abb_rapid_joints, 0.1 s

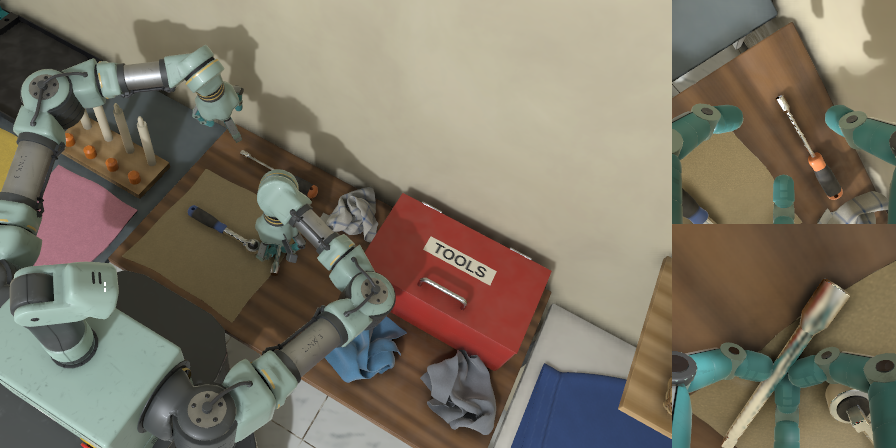R joints 80 23 -79 100 123 -121 5, 487 -71 6, 0 0 -100, -39 92 0, 8, tips 0 -18 133, 10 6 131, -3 5 133. L joints 104 28 -94 78 -123 100 19, 645 167 151, 31 -1 -95, 95 -1 31, 69, tips 0 43 146, 37 -21 146, -37 -21 146. Torso joints 242. Base. Camera -85 -412 1232, 49 18 -85, 49 -87 10
T_ROB_R: MoveAbsJ [79.7,22.6,-79.4,99.7,123.0,-121.4,4.5], vmax, fine, tool0;
T_ROB_R: g_MoveTo 7.7;
T_ROB_R: Set_thumb [0.0,-17.5,132.8];
T_ROB_R: Set_index [10.2,6.5,130.6];
T_ROB_R: Set_middle [-3.4,4.8,133.0];
T_ROB_L: MoveAbsJ [104.4,27.9,-94.4,78.1,-122.6,99.8,19.1], vmax, fine, tool0;
T_ROB_L: g_MoveTo 69.0;
T_ROB_L: Set_thumb [0.0,42.7,146.5];
T_ROB_L: Set_index [36.7,-21.3,146.3];
T_ROB_L: Set_middle [-36.7,-21.4,146.3];
Set_torso [242.1];
Set_base [0.0,0.0,0.0];

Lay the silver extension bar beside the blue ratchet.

T_ROB_R: MoveAbsJ [80.9,22.8,-79.6,99.9,124.3,-121.6,4.9], vmax, fine, tool0;
T_ROB_R: g_MoveTo 0.0;
T_ROB_R: Set_thumb [0.0,-13.0,130.4];
T_ROB_R: Set_index [9.0,5.7,129.9];
T_ROB_R: Set_middle [0.2,-0.5,129.2];
T_ROB_L: g_MoveTo 69.6;
T_ROB_L: Set_thumb [0.0,42.3,146.4];
T_ROB_L: Set_index [37.0,-21.3,146.2];
T_ROB_L: Set_middle [-37.1,-21.4,146.2];
Set_base [0.0,0.1,0.0];
